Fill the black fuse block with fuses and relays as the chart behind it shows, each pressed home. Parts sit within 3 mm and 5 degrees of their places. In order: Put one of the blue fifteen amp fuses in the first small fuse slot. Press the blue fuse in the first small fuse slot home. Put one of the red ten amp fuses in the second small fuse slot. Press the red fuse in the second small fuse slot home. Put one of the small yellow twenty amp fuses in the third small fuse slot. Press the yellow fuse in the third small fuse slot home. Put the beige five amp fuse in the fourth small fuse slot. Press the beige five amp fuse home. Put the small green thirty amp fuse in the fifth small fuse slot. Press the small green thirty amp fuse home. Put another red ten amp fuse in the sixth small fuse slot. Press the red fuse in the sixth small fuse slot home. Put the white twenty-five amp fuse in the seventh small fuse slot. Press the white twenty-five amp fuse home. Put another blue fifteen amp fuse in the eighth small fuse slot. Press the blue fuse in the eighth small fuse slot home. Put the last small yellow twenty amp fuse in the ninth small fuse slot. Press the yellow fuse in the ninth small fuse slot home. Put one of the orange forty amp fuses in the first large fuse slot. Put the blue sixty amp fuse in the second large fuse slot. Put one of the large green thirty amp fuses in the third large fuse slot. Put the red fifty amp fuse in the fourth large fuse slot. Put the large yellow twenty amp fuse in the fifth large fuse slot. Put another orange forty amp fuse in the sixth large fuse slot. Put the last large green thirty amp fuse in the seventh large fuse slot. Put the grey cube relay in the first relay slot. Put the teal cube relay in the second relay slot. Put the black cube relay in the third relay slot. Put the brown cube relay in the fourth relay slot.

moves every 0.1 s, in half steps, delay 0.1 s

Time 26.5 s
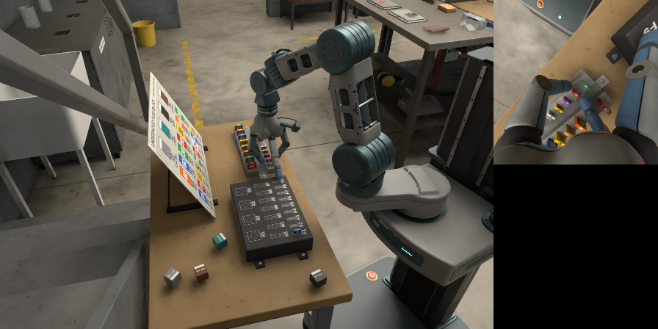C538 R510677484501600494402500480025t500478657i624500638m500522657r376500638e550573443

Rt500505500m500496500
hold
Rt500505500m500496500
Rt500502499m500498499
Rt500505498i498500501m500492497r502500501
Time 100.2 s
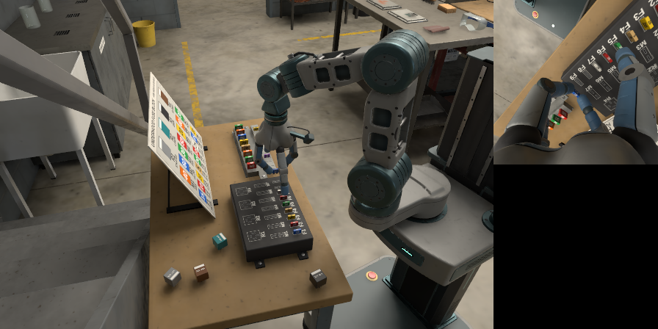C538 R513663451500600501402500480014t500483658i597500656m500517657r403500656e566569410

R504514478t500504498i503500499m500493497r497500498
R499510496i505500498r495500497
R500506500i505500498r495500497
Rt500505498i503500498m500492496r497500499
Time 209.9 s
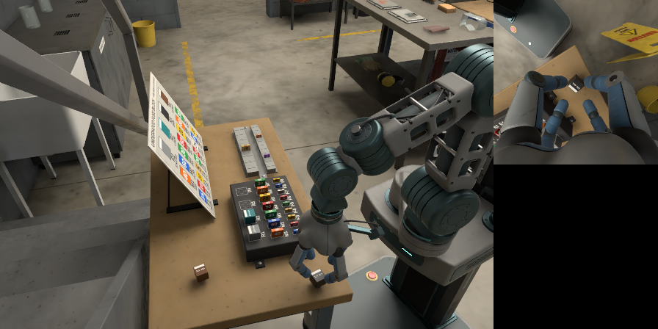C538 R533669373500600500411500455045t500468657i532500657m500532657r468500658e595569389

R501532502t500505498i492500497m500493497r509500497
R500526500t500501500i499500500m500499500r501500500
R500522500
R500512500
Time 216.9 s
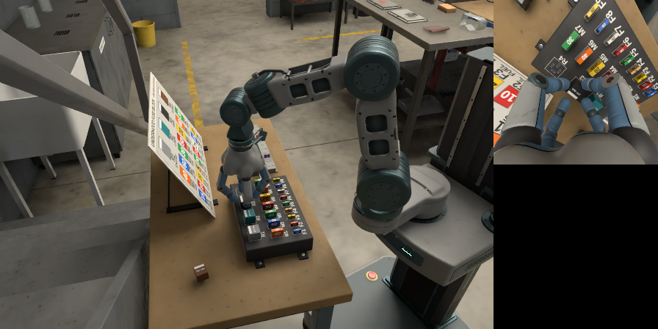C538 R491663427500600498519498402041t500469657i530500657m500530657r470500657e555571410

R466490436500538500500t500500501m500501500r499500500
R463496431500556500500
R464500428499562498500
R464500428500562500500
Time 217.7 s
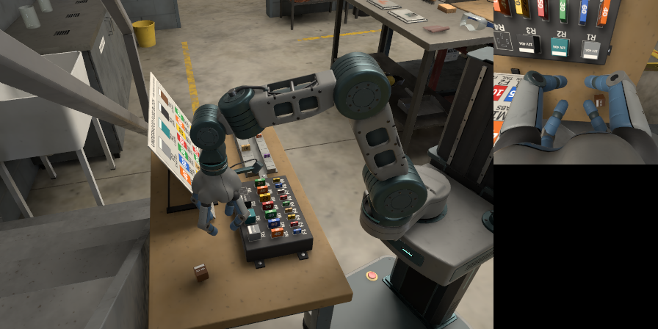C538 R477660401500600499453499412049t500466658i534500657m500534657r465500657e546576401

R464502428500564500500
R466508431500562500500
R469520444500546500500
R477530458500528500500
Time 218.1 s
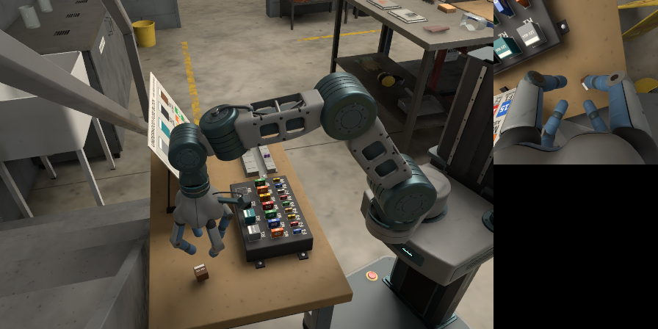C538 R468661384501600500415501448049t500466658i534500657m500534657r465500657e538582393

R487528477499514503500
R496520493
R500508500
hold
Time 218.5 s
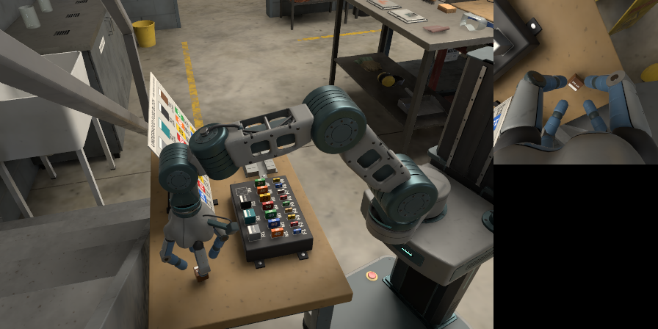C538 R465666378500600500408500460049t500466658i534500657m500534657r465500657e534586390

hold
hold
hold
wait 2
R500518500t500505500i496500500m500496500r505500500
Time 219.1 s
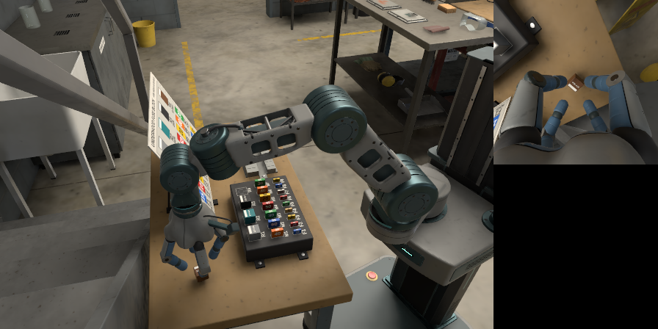C538 R465666378500600500408500460049t500466658i534500657m500534657r465500657e535586390

R499534503
R499536503r505500500
R500530500t500502499r502500499
R502526499t500507497i491500497m500491497r509500496
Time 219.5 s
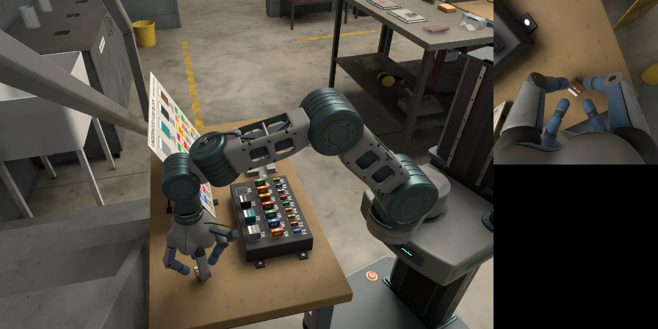C538 R465672379500600500408500460041t500471658i531500657m500531657r470500657e533587390

R500522500t500502499i498500499m500498499r503500499
R500512500500500500500t500505499i493500498m500493498r508500498
R500504500t500506498i490500496m500490496r510500496
Ri491500497m500491497r509500497
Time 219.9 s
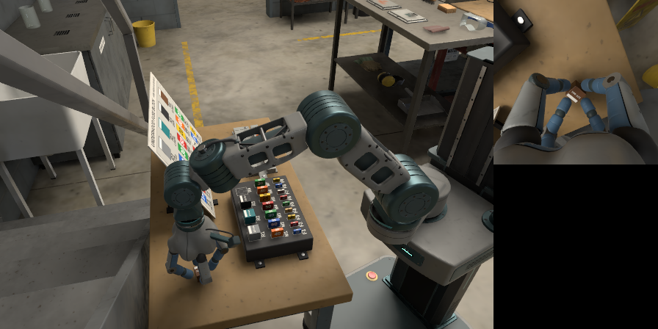C538 R465676378500600500408500460031t500475656i525500655m500525655r477500655e532588390

Rt500494502i506500503m500506503r492500503
Rt500498502i502500502m500502502r498500502
Rt500508497i487500495m500487495r513500495
Rt500520490i472500484m500472484r529500484
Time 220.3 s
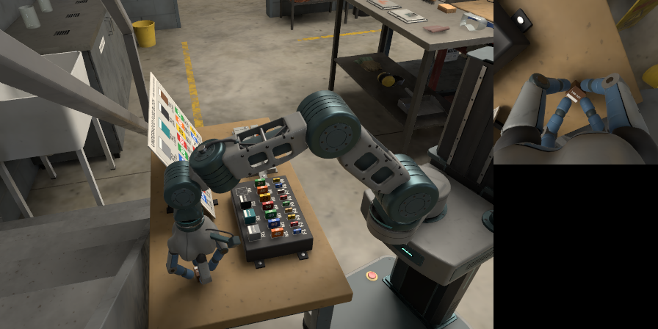C538 R465676378500600500408500460031t500475657i525500656m500525656r476500656e532588390

Rt500521488i469500481m500469481r531500481
Rt500519490m500472483
hold
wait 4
R500484500
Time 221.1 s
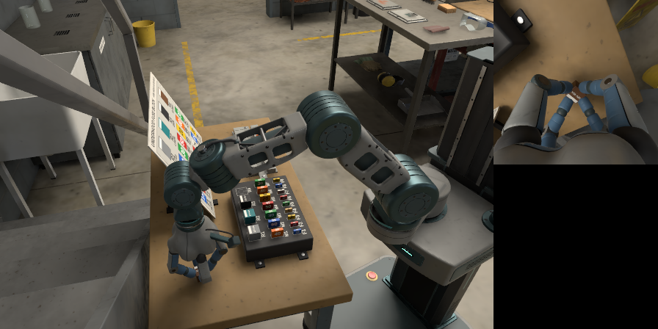C538 R465676378500600500408500460021t500479655i521500655m500520654r480500655e532588390

R501464502500498500500
R503436508500490500500
R507418517500480500500
R515422540500462500500
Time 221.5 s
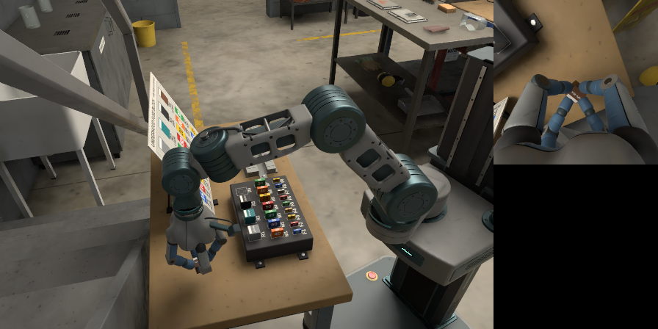C538 R465669379500600500410500457021t500479655i521500655m500520654r480500655e534586391

R523440566500446500500
R529466586500438500500
R534488598500438500500
R538498600500436500500
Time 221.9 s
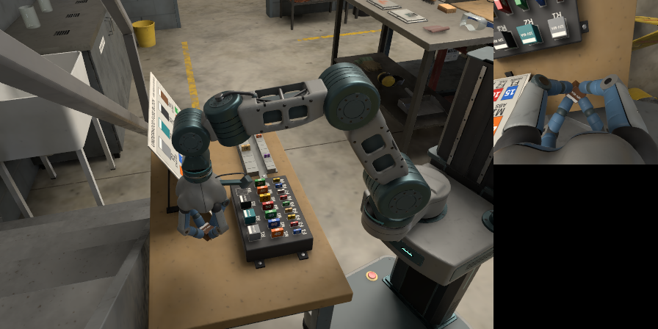C538 R471656394499600500435499424021t500479655i521500655m500520654r480500655e541579397

R538500600500436500500e531484535
R536500601500438500500
R535500599502438499500
R536500601502436499500
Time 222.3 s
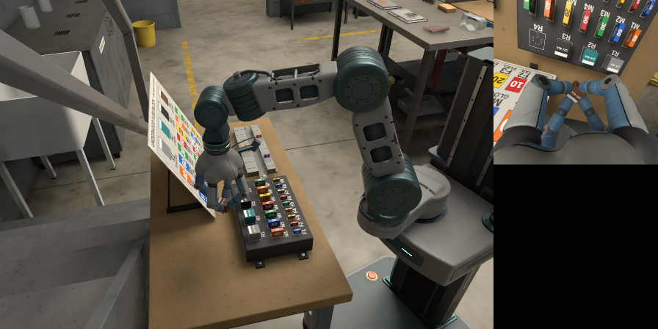C538 R479656416498600498477498403021t500479655i521500655m500520654r480500655e549574406

R537500598500438500500
R534502590500452500500
R529510579500470500500
R517524551500486500500
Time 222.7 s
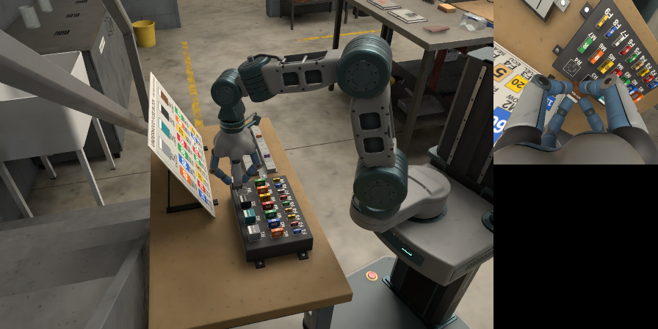C538 R486656436499600498516498401021t500479655i521500655m500520654r480500655e553572414

R508536523
R502534506
R500522500503500501500
R502510499
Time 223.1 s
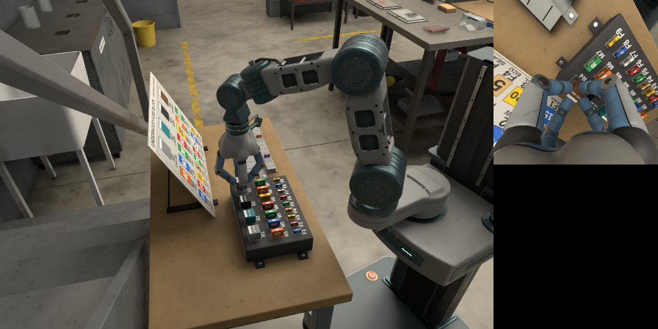C538 R488662441499600497520498402021t500479655i521500655m500520654r480500655e551572417

hold
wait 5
R500500500
R499502498
R499510498
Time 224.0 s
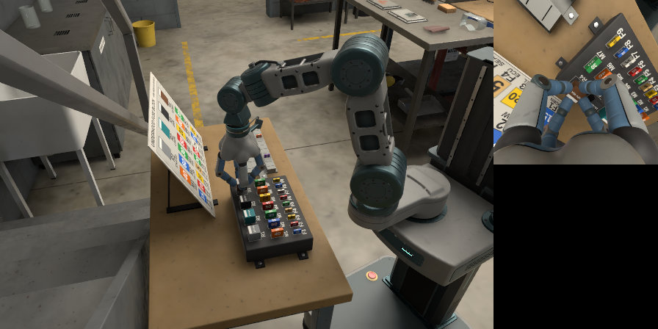C538 R488664441499600498520499402021t500479655i521500655m500520654r480500655e551572417

R500516500
R500516500
R500518500
R500522500t500517491m500472482r529500481
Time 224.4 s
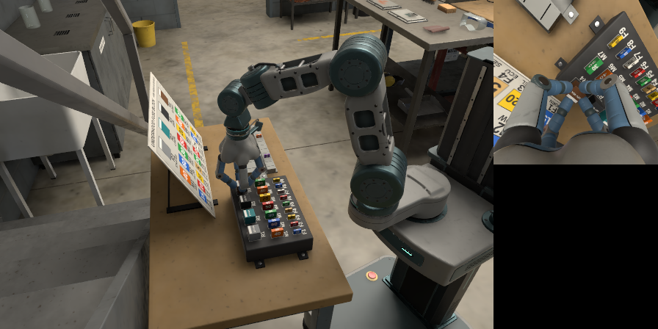C538 R488666441499600498520499402021t500479655i521500655m500520654r480500655e550573417

R500524500
R499522498
Rt500518490m500473483r528500482
hold
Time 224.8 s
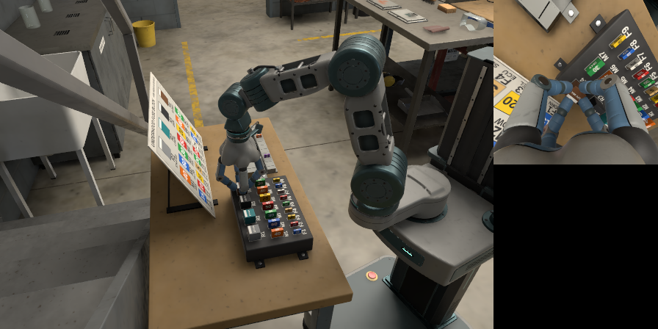C538 R488668441498600499520499402021t500479655i521500654m500520654r481500654e550573417

hold
R500510500t500509495i485500492m500485492r515500492
R500504500t500500501i501500500m500499500r501500500
R500500500t500498500i502500500m500502500r498500500
R500496500t500496500i504500500m500504500r496500500
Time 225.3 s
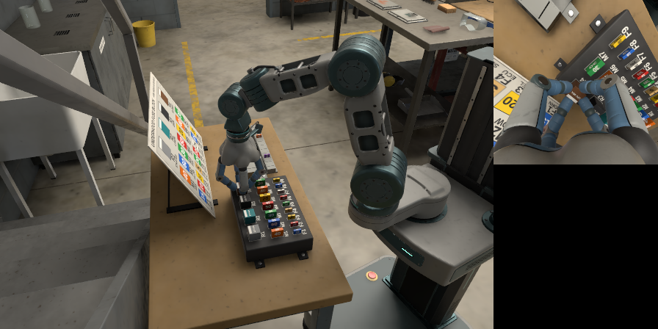C538 R488667441499600498520499402023t500479655i522500655m500520654r480500655e550573417

R500480500t500488501i511500501m500512501r487500501
R501456502t500472502i526500502m500528502r472500502
R509432506t500472502i528500502m500529502r471500502
R521418513t500481501
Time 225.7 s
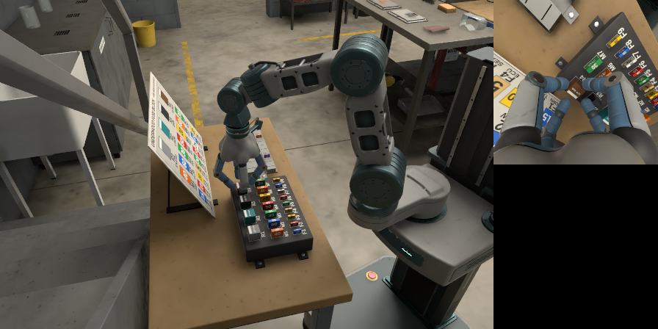C538 R488663441499600498520499402048t500465656i533500656m500532656r467500656e552572417

R541426528501500497500
R561440544t500498500
R575456551t500499500r498500500
R579464553502500499500
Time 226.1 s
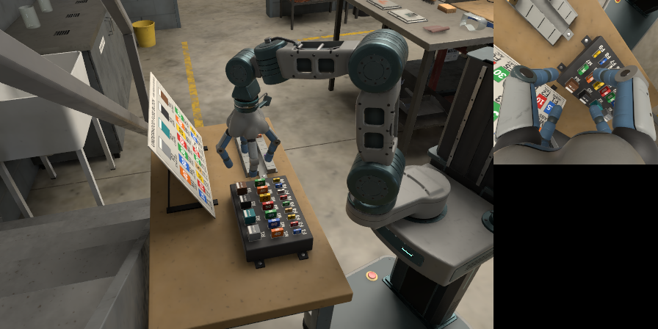C538 R496647447499600499520499402087t500446657i553500657m500553657r447500657e561570415

R575472551e532498483
R566476545
R549482534501500497500
R533488524
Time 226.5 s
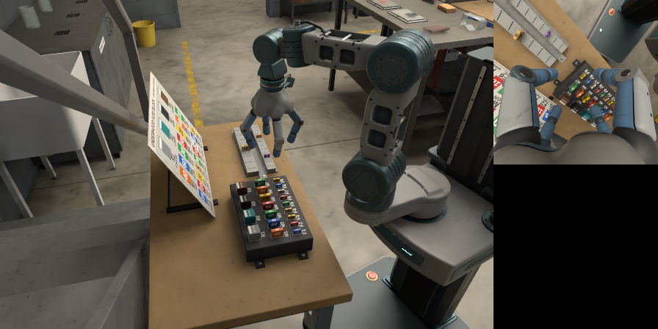C538 R512641457498600500520500402088t500446657i554500657m500553657r446500657e569569412

R517496510
hold
hold
R498500501
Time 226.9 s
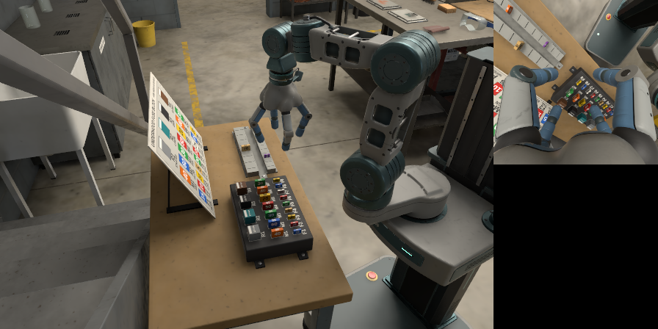C538 R517639460499600500520500402088t500446657i554500657m500553657r446500657e570569411

hold
hold
hold
hold
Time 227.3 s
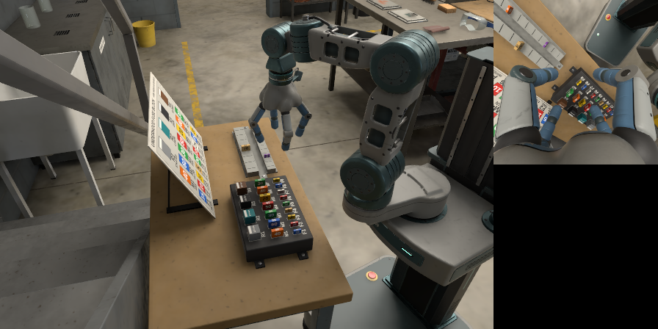C538 R516639460500600500520500402088t500446657i554500657m500553657r446500657e570569412

hold
hold
hold
hold
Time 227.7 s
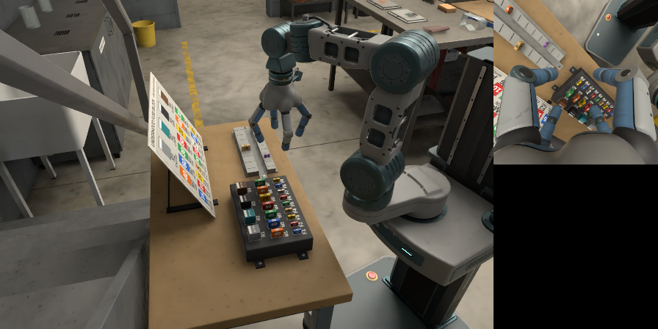C538 R516639460500600500520500402088t500446657i554500657m500553657r446500657e570569412

hold
hold
hold
hold
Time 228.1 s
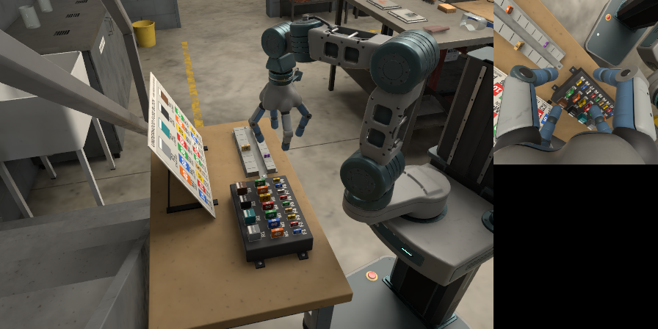C538 R516639460500600500520500402088t500446657i554500657m500553657r446500657e570569412

done
